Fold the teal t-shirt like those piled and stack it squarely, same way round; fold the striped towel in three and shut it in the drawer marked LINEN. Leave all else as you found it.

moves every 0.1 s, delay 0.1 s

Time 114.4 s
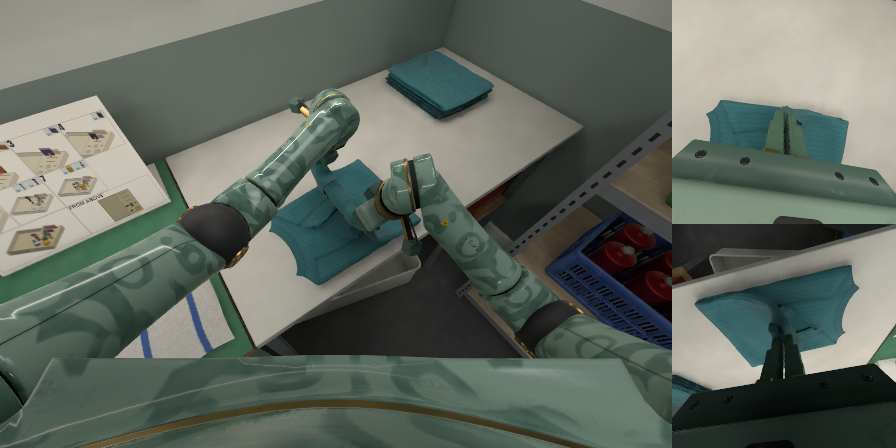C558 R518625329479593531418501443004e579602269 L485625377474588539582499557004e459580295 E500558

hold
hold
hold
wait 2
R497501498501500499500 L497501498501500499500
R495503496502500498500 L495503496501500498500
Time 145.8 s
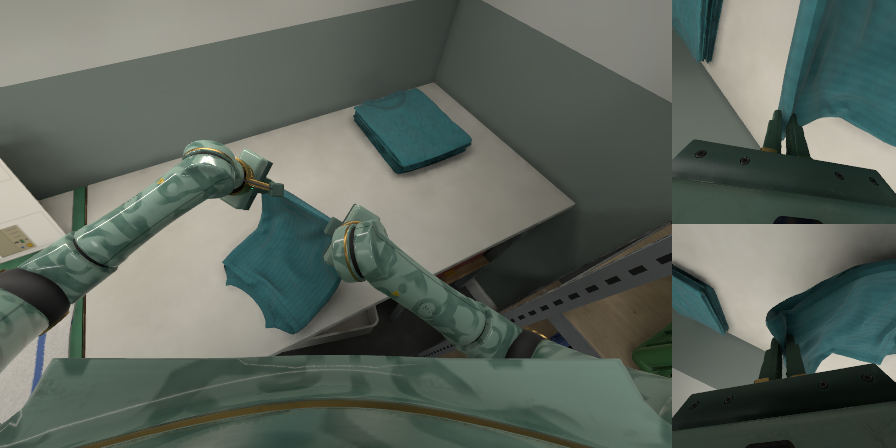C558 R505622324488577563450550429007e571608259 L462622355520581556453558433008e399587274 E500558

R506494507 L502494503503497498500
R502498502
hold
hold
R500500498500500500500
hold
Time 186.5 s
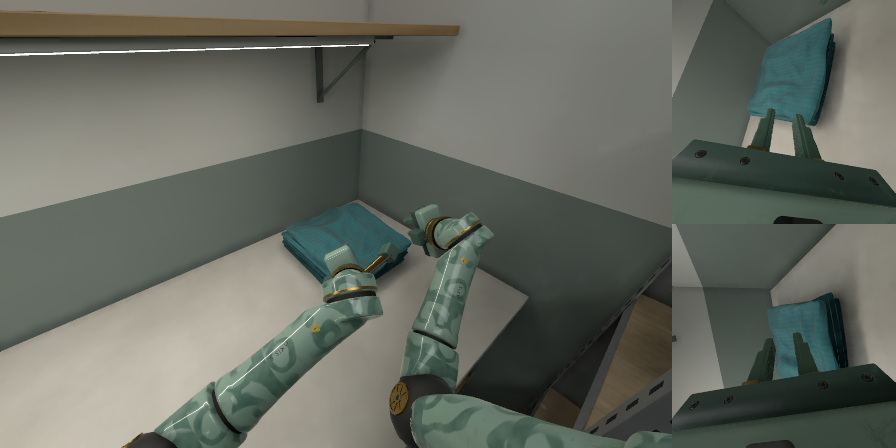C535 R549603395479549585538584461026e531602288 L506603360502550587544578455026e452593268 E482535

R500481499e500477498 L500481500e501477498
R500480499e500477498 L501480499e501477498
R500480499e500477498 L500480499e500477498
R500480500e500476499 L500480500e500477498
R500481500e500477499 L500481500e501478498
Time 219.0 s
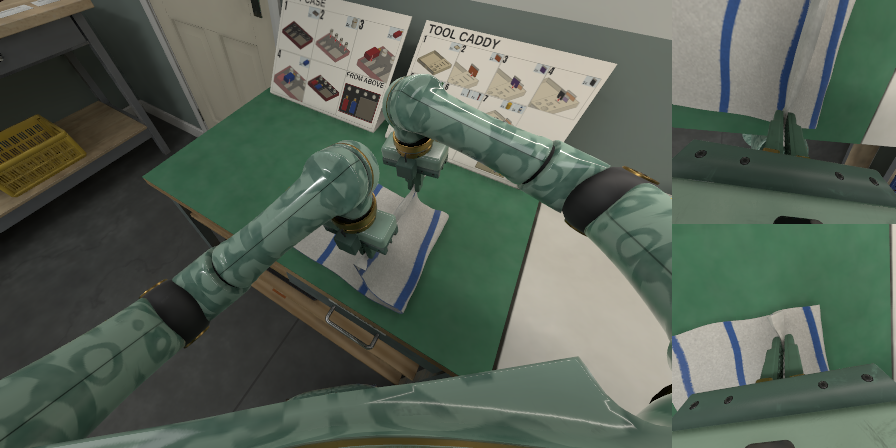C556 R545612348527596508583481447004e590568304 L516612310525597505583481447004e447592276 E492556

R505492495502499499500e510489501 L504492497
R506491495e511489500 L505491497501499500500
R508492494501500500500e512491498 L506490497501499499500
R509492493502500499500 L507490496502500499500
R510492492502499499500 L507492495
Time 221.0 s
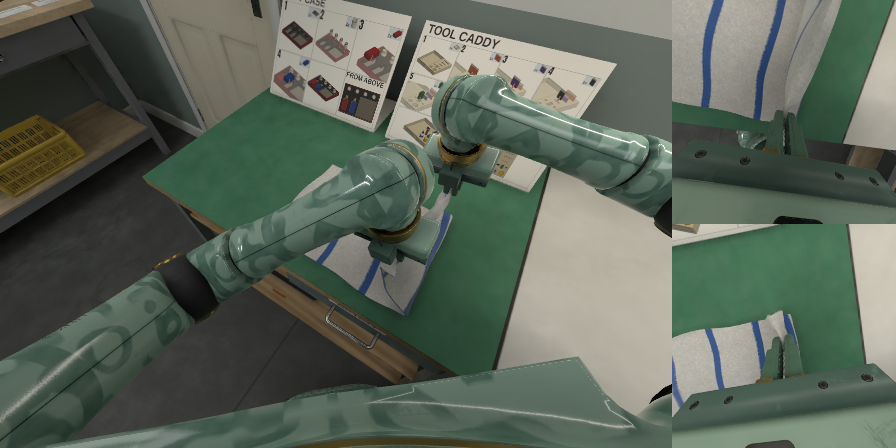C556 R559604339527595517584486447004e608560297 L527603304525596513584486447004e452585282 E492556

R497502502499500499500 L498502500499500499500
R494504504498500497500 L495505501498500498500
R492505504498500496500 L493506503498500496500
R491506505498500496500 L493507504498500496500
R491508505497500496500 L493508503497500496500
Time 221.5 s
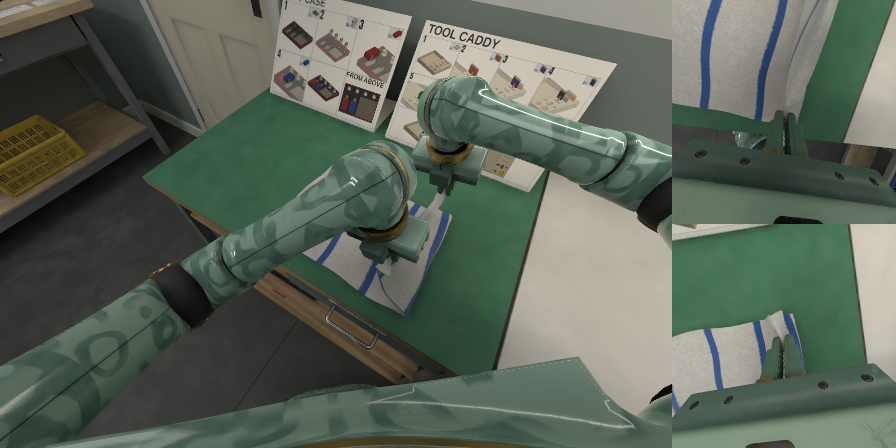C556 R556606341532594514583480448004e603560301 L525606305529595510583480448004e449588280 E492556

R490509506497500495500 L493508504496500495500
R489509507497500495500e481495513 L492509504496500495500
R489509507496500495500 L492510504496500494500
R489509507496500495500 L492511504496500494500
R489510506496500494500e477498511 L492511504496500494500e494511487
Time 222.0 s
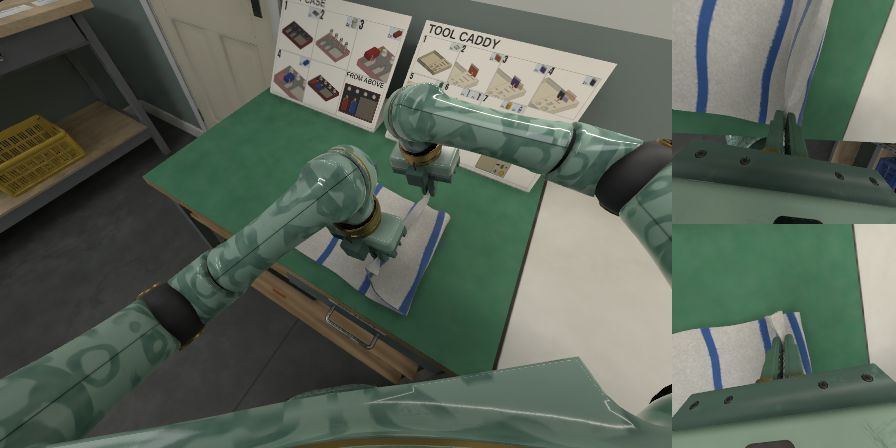C556 R550612345541591507580468449004e592559307 L520611308538592503580468449004e444594275 E492556

R489511506496500494500e476495511 L492511504496500494500
R489511507496500494500 L492511504496500494500
R489511506497500495500 L492512504496500494500
R490511506497500495500 L492512504496500494500
R491512506496500495500 L492512504496500495500
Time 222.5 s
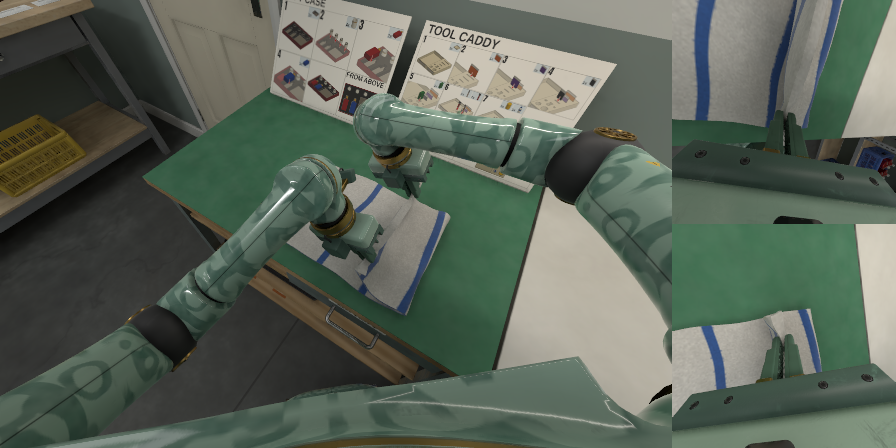C556 R544619349551586500576456452004e578560312 L516618311549587496576455452004e440599268 E492556

R491511505496500495500e475503504 L493512504497500495500
R491511505497500495500e475499504 L493511504497500495500
R491510505497500495500 L493511503497500495500
R492510505497500495500 L494511502497500495500
R493510504498499496500 L495510502497500495500
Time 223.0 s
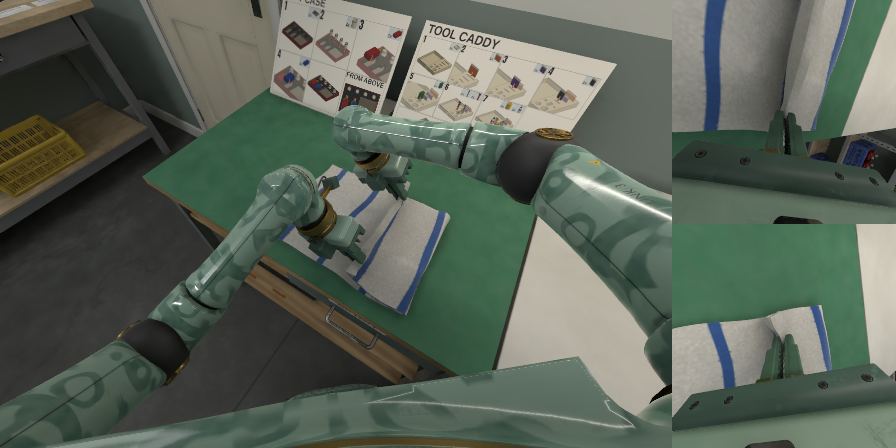C556 R539625352559581494571445455004e563562313 L512625313556582490571446455004e438601265 E492556

R494509504498499496500 L495510502497500496500
R495508504498500496500 L496509502497500497500
R495507503498500497500 L496507502497501497500
R496506502499500497500 L497506502498500497500
hold
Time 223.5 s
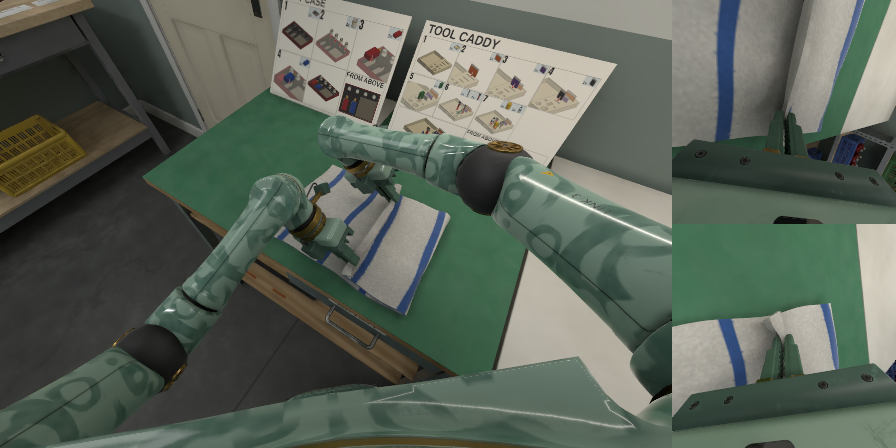C556 R537629354563577491567439458004e553564312 L510629314561578486567439457004e437602263 E492556

hold
hold
R500500500499500500500 L500500499
hold
hold
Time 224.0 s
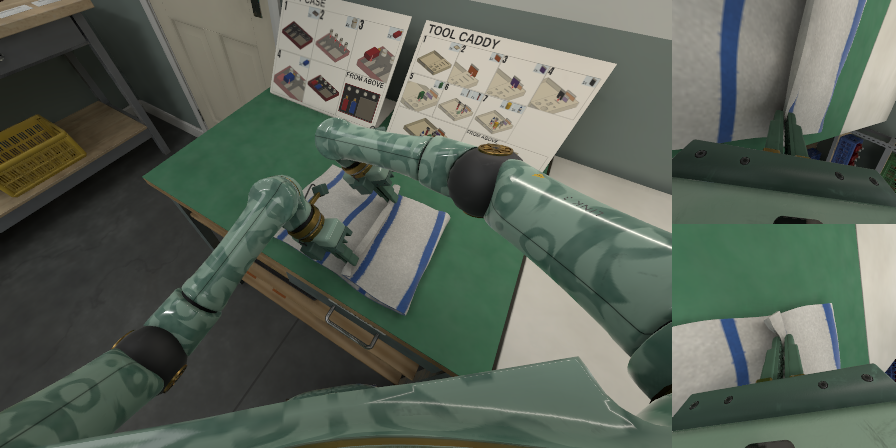C556 R536630354564576490567439458004e550565311 L510630314562577486567439458004e437602263 E492556

R500499499500500500512 L500499499500501500512
R501498499 L500498500499502500500
R500496500499501500520 L500497500498502500515
R499496500500501501500 L500495500499501501500
R499495500501500502510 L499495500501500502510
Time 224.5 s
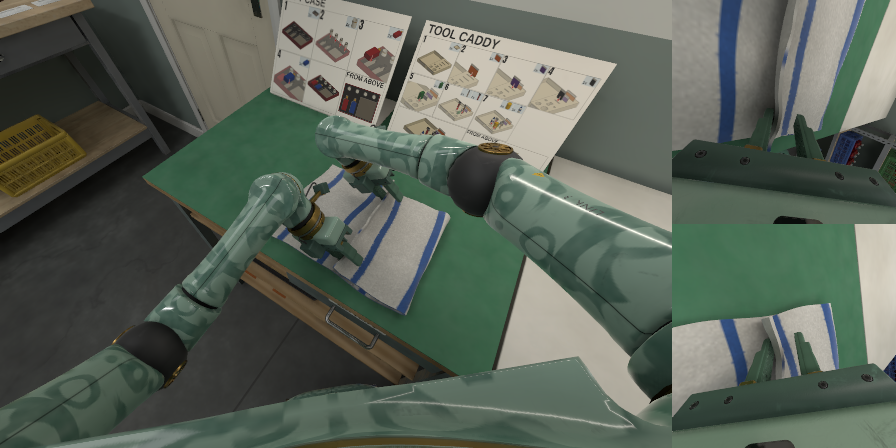C556 R536629354563577489567439458030e551564311 L510629314561578483567439457030e437601265 E492556

R499496500501500503500 L499496500502500503500
R498497500502500504500 L498497501502500503500
R497498502503500504500 L496498502502500503500e501500501
R496499503503500504500 L495499503503500504500
R493500504503500504500 L494500504503500505500
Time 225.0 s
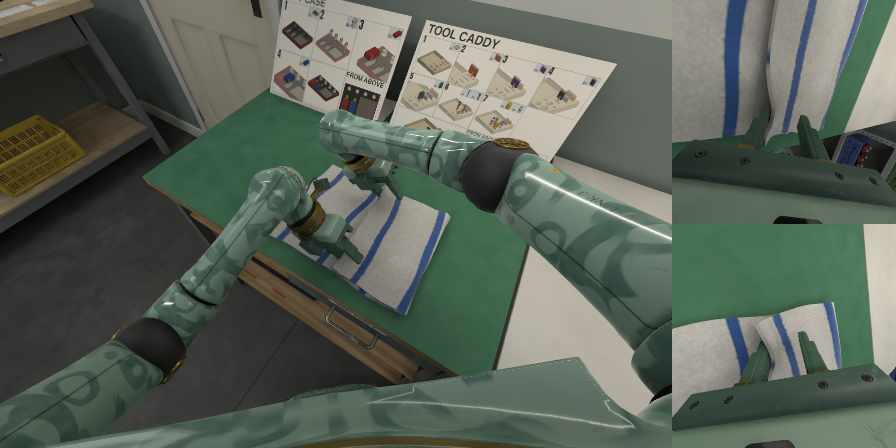C556 R535628355558581493571445455040e555563312 L508627315556582487570445455040e437601266 E492556

R491500505503500505500 L491500505504500506500
R489500506504500507500 L488501506504500507500
R488500508505500508500 L487500508504500507500
R486499509505500508500 L487499509505500508500
R485498509506500509500 L486499509506500509500
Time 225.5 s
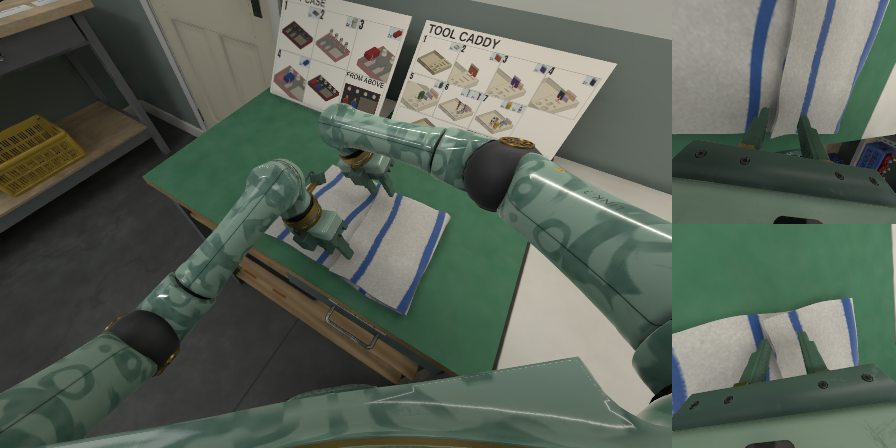C556 R529628358548587498576457452040e555563312 L503628319546588493576456452040e435599268 E492556

R485497509507500510500 L485498509507500510500
R485496509506500510500 L485496509507500510500
R486495508505500509500 L486494508505500509500
R487494508505499508500 L486493508505500508500
R489493507505499507500 L488494507504500507500
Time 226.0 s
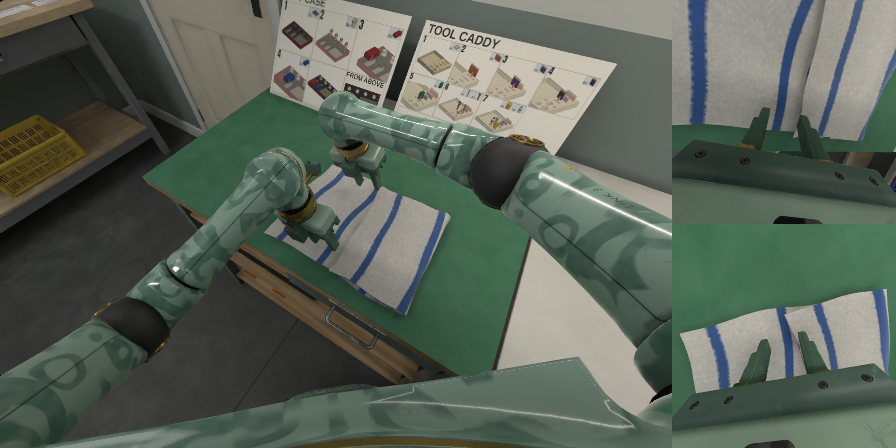C556 R520626364531595509583478448040e558563313 L494625324529596504582478447040e431595272 E492556

R490494505504500506500 L491495506503500506500
R494496503 L495496504502500503500
R498498501501500501500 L499498501501500501500
hold
hold
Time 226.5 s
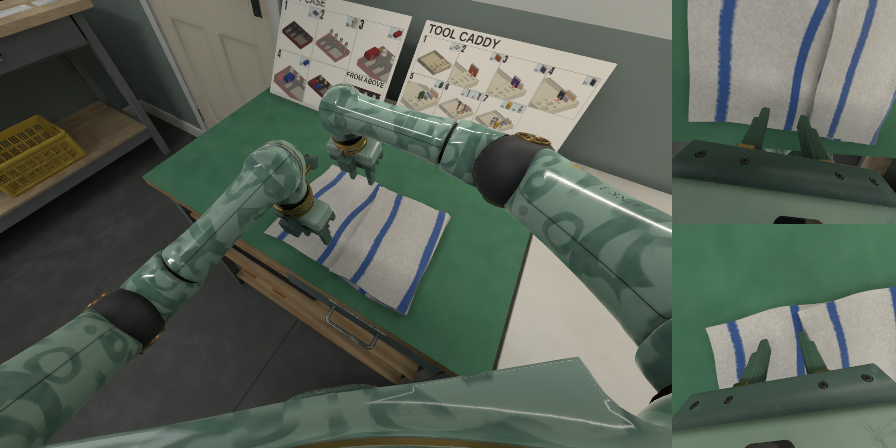C556 R518624366526596513584484447040e559562313 L491624326523597508583484447040e430594274 E492556

hold
hold
B501502500
B505506500
B510511500
B514516500
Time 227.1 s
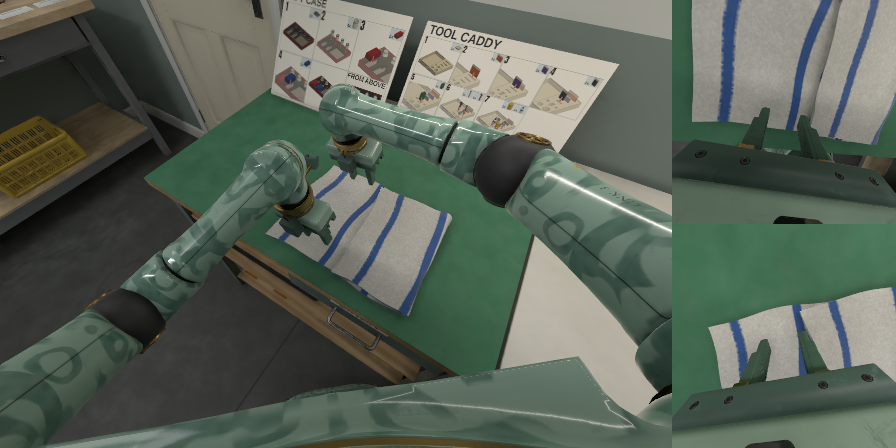C556 R518624366526596513584485447040e559562313 L491624326523597508583485447040e430594274 E492556

B517520500
B519522500
B520523500
B520523500
B518520500
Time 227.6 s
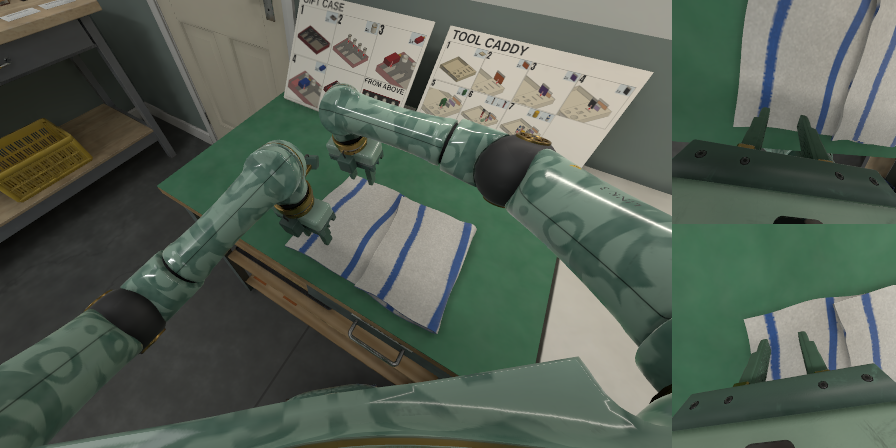C556 R518624365526596513584484447040e559562313 L491624326523597508583484447040e430594274 E492556

B514516500
B510512499
B505506499
hold
hold
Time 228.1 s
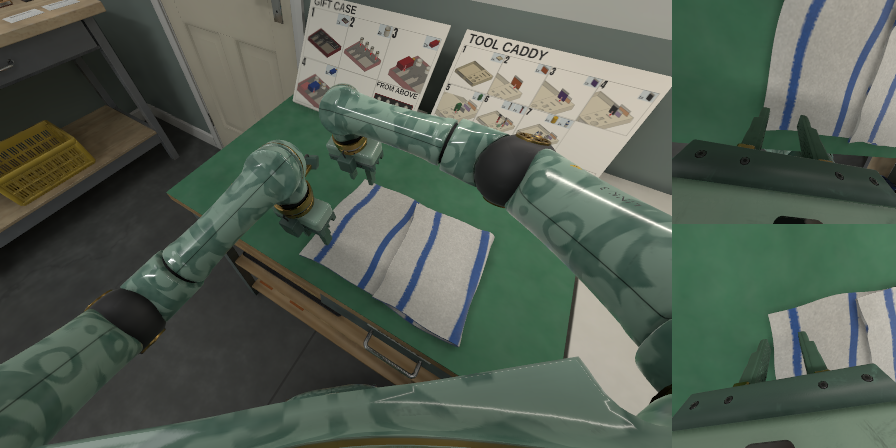C556 R518624365526596513583484447040e559562313 L491624326523597507583484447040e430594274 E492556

L500499499
hold
hold
hold
R500502500500500501500 L499502500500500501500
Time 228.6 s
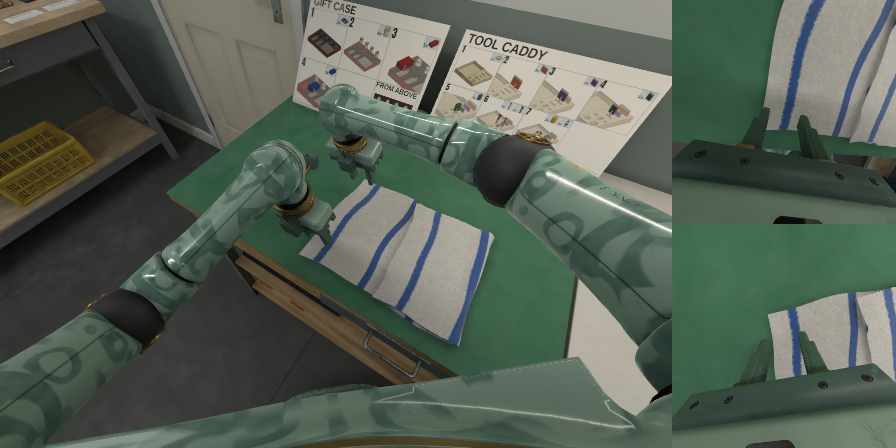C556 R518624366526596513584484447040e559562313 L491624326523597508583484447040e430594274 E492556

R499504500500500503500 L498505500500500502500
R499506500500500504500 L498506501501500503500
R500508499500500504500 L497507501501500504500
R500509499500500504500 L496508501501500504500
R499508500500500505500 L496508501501500504500
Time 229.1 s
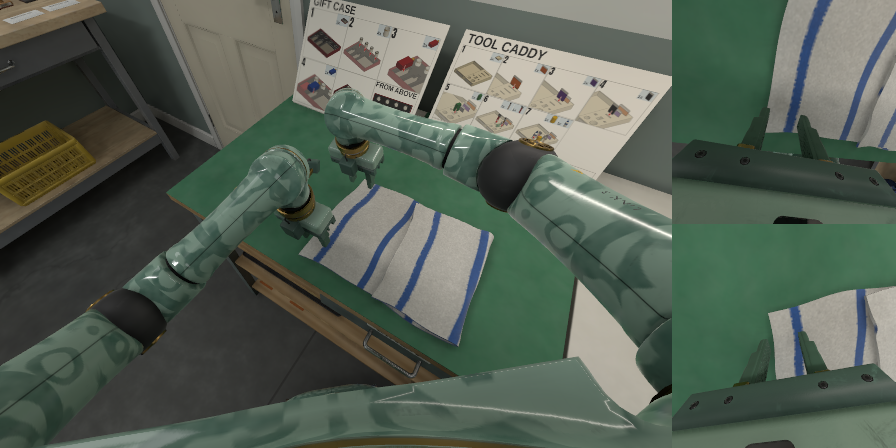C556 R517628366520597512584490447040e561564312 L490628327517598509584490447040e431594274 E492556

R498508501500501505500 L497508501501500504500
R499508500499500505500 L497508501501500504500
R499506500499500504500 L497507501501500503500
R500505500500500503500 L498505501500500502500
L499502500500500502500
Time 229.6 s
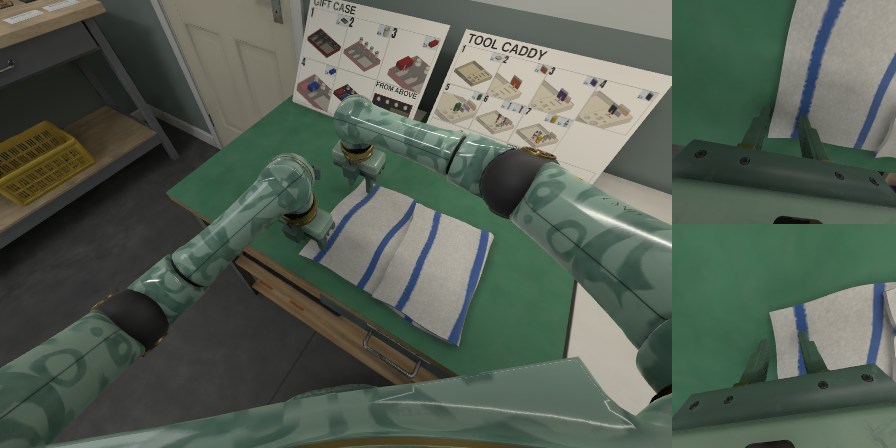C556 R517632366512599511585495447040e562566311 L488631327512599510584495447040e431594273 E492556

hold
hold
hold
R500500499 L500500500
R500502500 L500502500
R500503500
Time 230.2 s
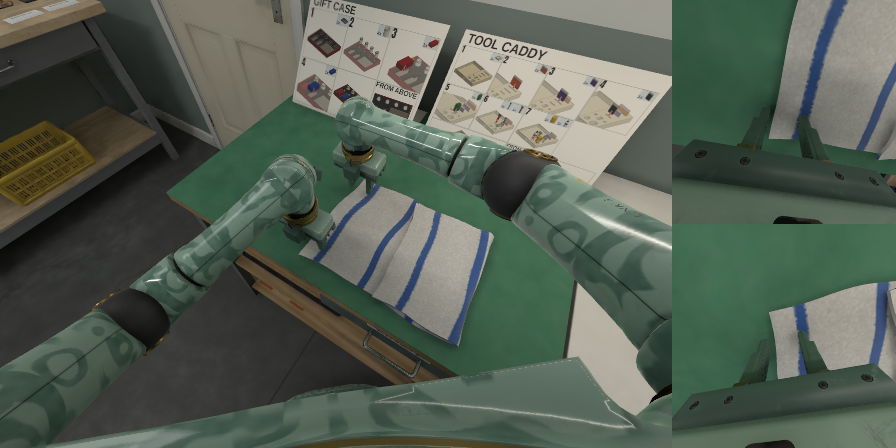C556 R517633366512599511585496447040e563567311 L488632328510599510584497447040e432594274 E492556

R500502500 L500502499
R500502500 L500503499
R500503500 L500503500
R501503500 L501502500
R501502500 L501502500
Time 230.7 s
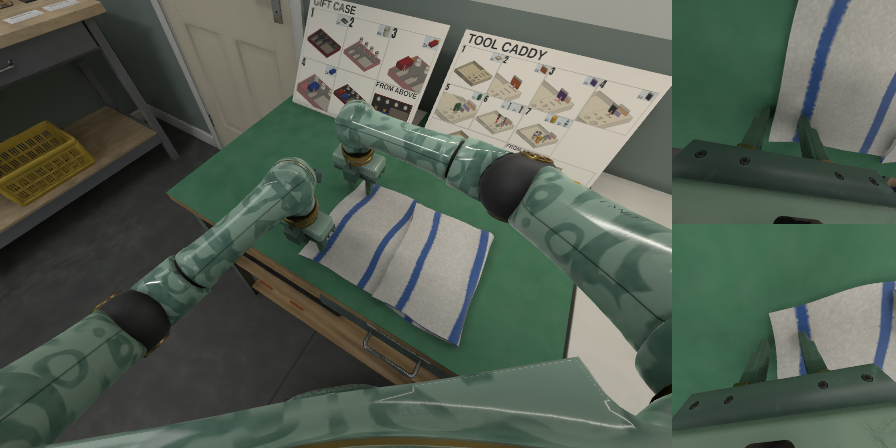C556 R517634366511599511585496447040e562568311 L488634328510599510584497447040e432594273 E492556

R501502500 L500502500
R500502500 L500502500
R500502500 L500503500
R500503500
R500503500500500500497 L500502500500500500497
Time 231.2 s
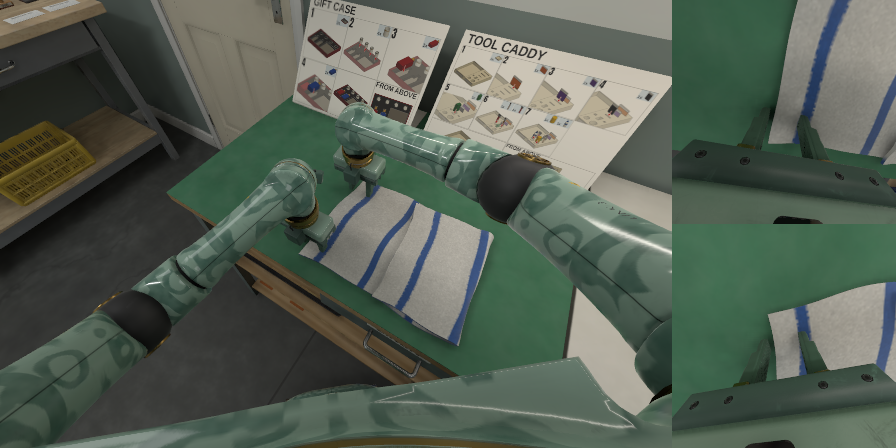C556 R517636366512599511585496447040e562568311 L488634328510599510584496446040e432595273 E492556

R500503501 L499502500
R499503501 L498502501500500500495
R498503502501500501494
R497502502501500501493 L497503502501499501494
R496502502501500501496 L496503503
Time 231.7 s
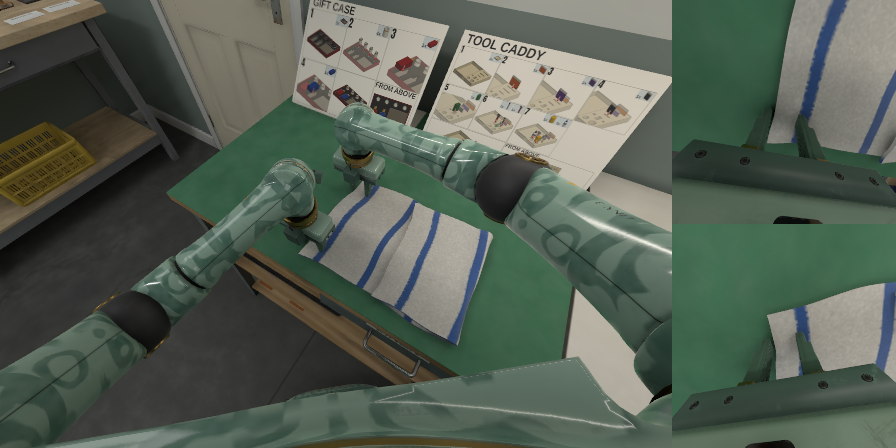C556 R517636367512599511585496447032e561568311 L488634328511599510584496447029e432595273 E492556

R496503502500500501493 L495503503500500501497
R496503502 L495503503
R496502503501500501496 L495503503501500501494
R495502503 L495503503
R496503502501500501495 L494503503500500501496
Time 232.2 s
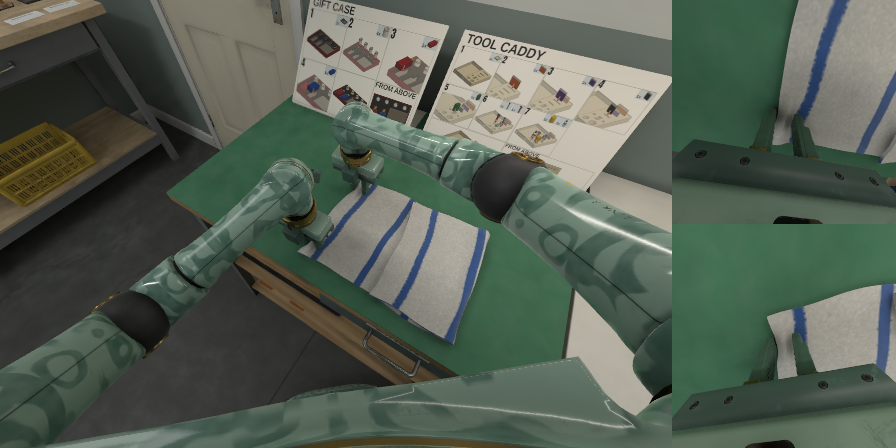C556 R516636368512599511585496447024e559568311 L488634329512599510584495446023e431595273 E492556

R496503502 L494503503
R496503502500500501495 L495504503501500502496
R495502502 L495504503
R495502502501500501495 L494503504500499501494
R495503502 L493503504500499501500
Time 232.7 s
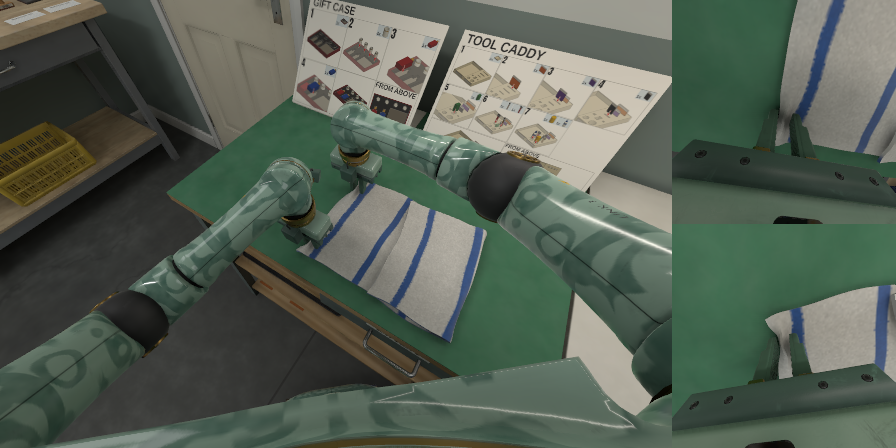C556 R515635368512599511585496447013e558568311 L487634329512599509584495447013e431594274 E492556

R495503502500500501493 L493504503501500502493
R494503502500500501493 L493503504501500502487
R495503503 L492504504
R495503502
L495503502
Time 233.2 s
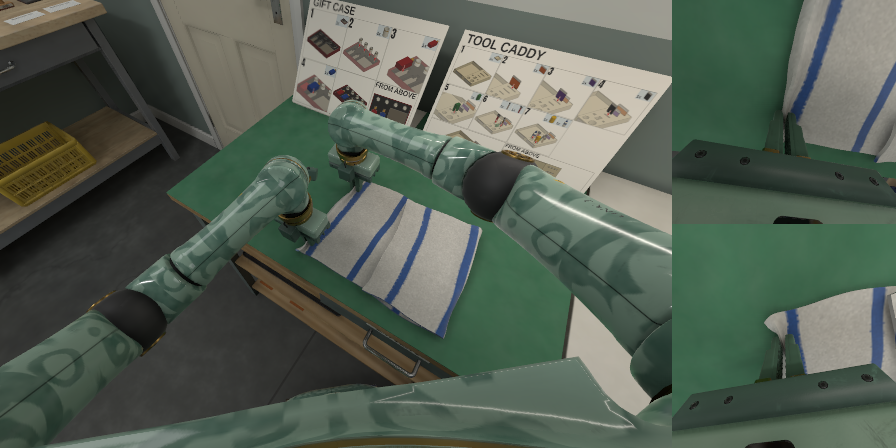C556 R514635369512599511585496447006e556567311 L485634330511599510584495447005e430594274 E492556

hold
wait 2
R497499500 L496500502
R497495500501500502500 L496496502501500502500
R499491500502500502500 L498491501501500502500
R501487498502500502500 L501488499501500503500
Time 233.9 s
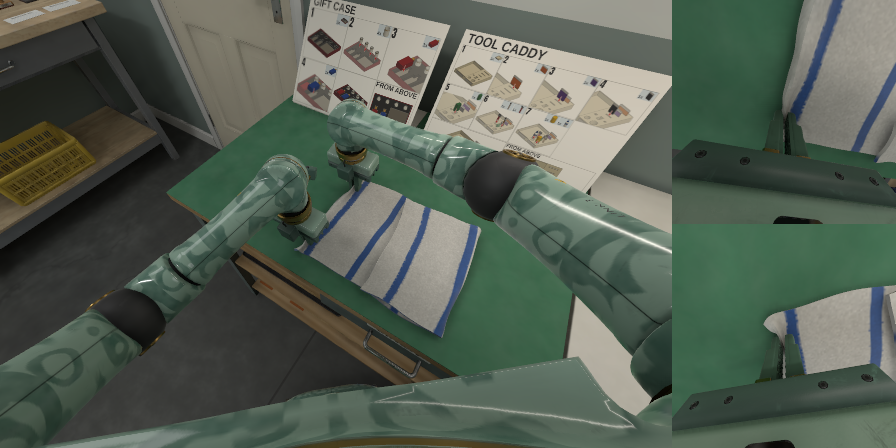C556 R514634368511599512585497447006e559567311 L485633330510599510585497447005e430593274 E492556

R501485498503500503500 L502486498502500503500
R501486499503500503500 L502486498502500503500
R502486499503500503500 L503486498503500504500
R502485498503500504500 L504485498504500504500
R503485498504500505500 L505486497504500504500
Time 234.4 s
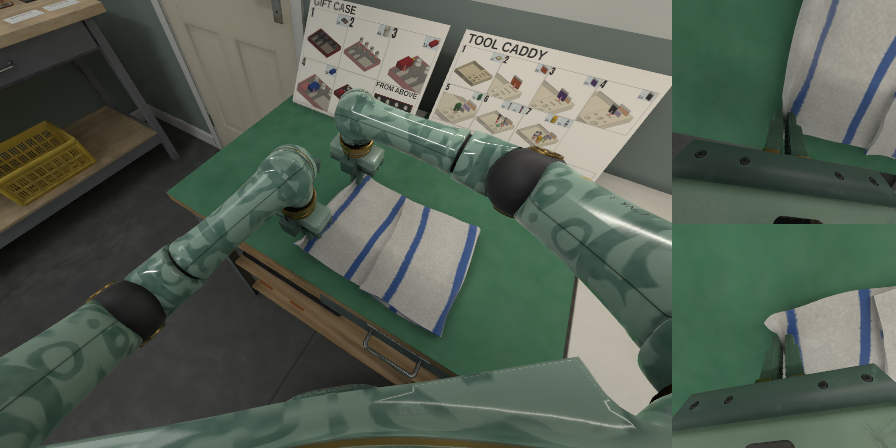C556 R514626368505598518585505447005e567566311 L486626329504599515585505447005e431591277 E492556

R503485498504500505500 L506486496504500505500
R504487497504500504500 L506486496504500505500
R504487497504500504500 L507487496503500504500
R504488497503500504500 L507488495503500504500
R504490497503500504500 L506489495503500504500e502491509
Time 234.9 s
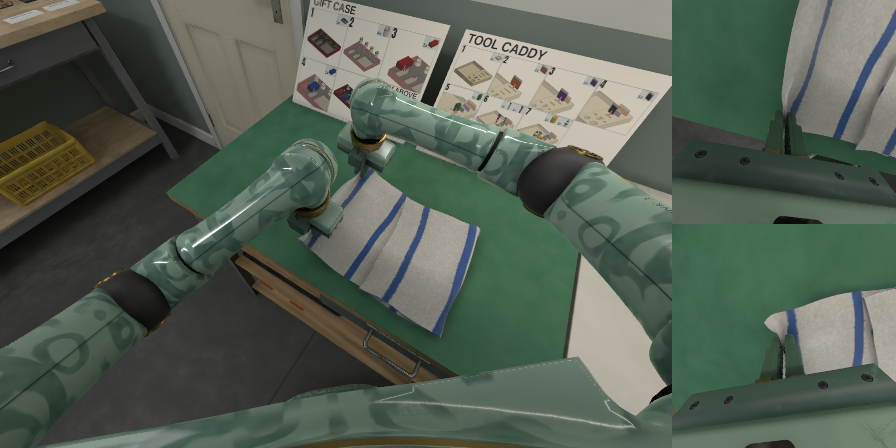C556 R516619367498597525584515448005e575565310 L489619328496598521584514448005e433589279 E492556

R504492497502500503500 L506491496503500503500e500489510
R503493497502500502500 L505493497502500503500e500489509
R502495499 L503496498e500493505
hold
L500499499
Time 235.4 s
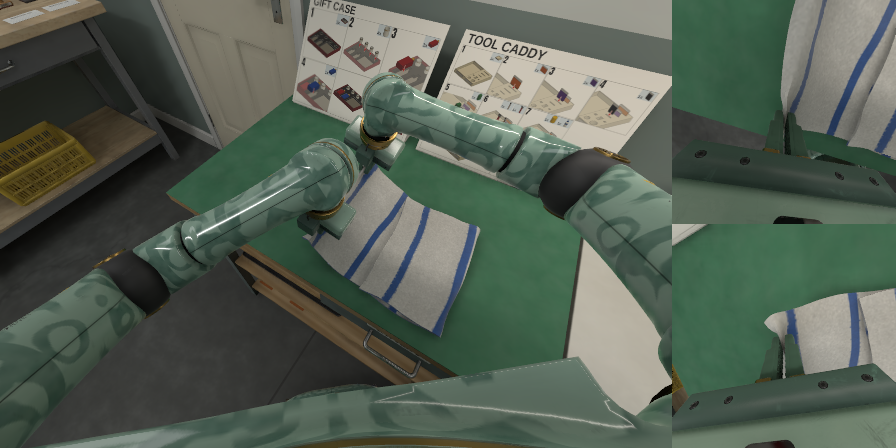C556 R518615366493596529583521448005e581565309 L492615326491596526583522448004e434584284 E492556

hold
hold
hold
B496496500
R500500499500500501500 B490488500
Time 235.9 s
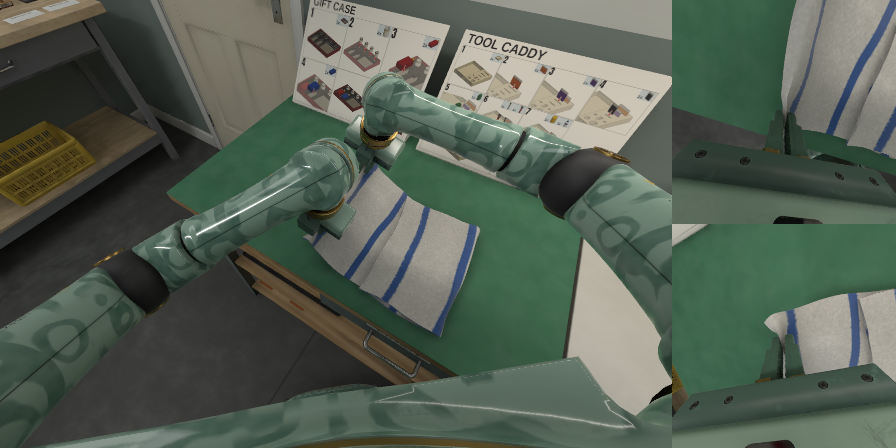C556 R518615366494596529583521448005e582564309 L492615326491596525583521448004e435584283 E492556

B484480500
L503499498501500501500 B478474500
R501499499 L501499499 B474470499
B472468499
B473468500
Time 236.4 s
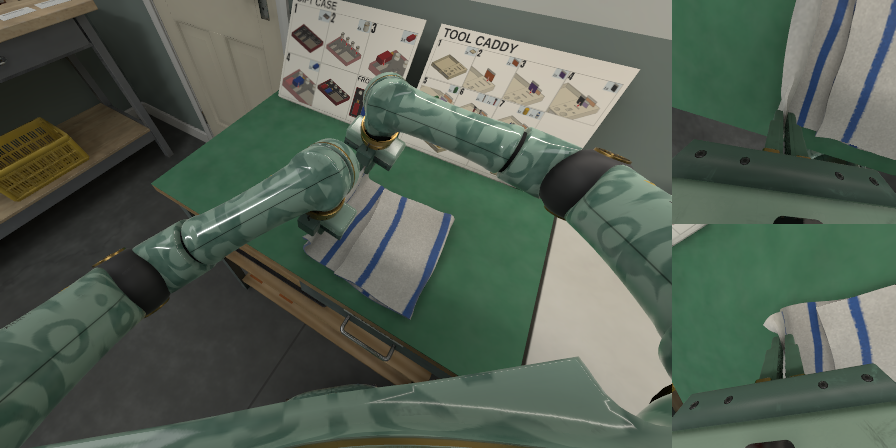C556 R518615366493596529583522448005e582565309 L492615326491596526583522448004e434584284 E492556

B475470500
B479476500
B485483500
B492490500
hold
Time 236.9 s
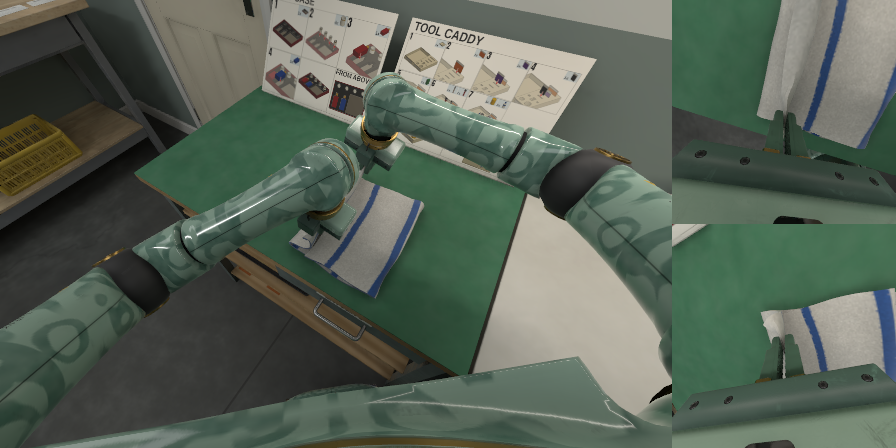C556 R518615366492595529583522448005e581565309 L491614326491596526583522449004e434584284 E492556

hold
hold
hold
hold
hold
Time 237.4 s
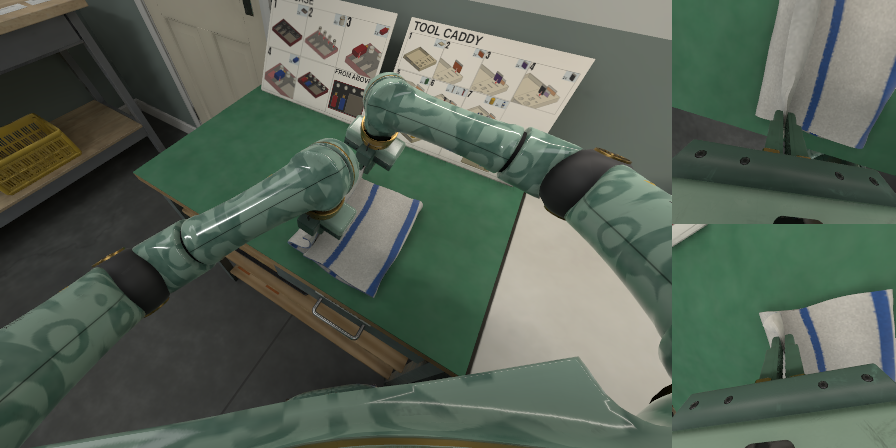C556 R518615366493596529583522448005e581565309 L492615326491596526583522448004e434584284 E492556

hold
hold
hold
hold
hold
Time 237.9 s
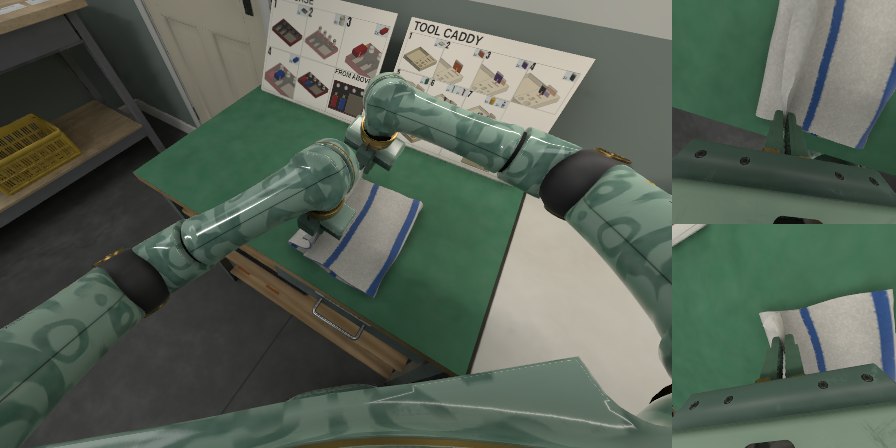C556 R518615366493596529583522448005e581565309 L492615326491596526583522448004e434584284 E492556

hold
R503499498501500501500 L504499497501500501500
R506500496502500502500 L507500495502500502500e503494505
R508501495502500503500 L510500494503500503500e503491507
R508501494503500503500 L511501493503501503500e505491507
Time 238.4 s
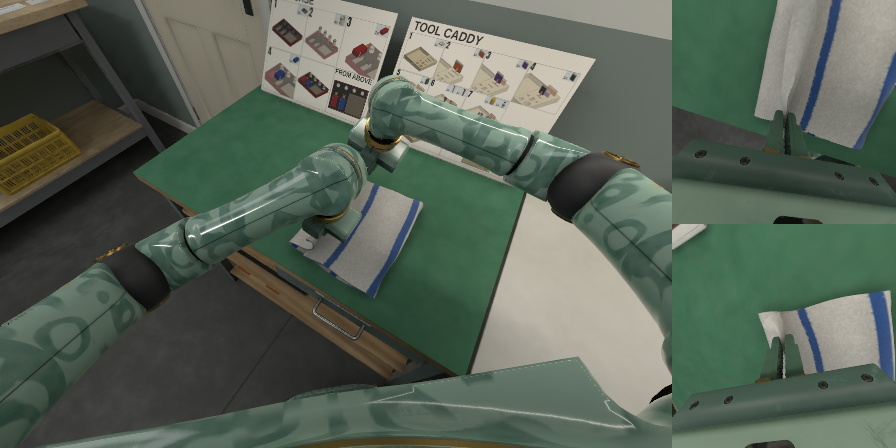C556 R520616364490595531582525449005e585566307 L494615324488595528582525449004e435582285 E492556

R509502494503501503500 L511502492503501503500e507490508
R509502493503501503500 L512502491503500503500e508488509
R509503493504500504500 L513502491503500504500
R510503493504500504500 L513503492503501504500
R511504493503500504500 L514504491504501504500e515493504
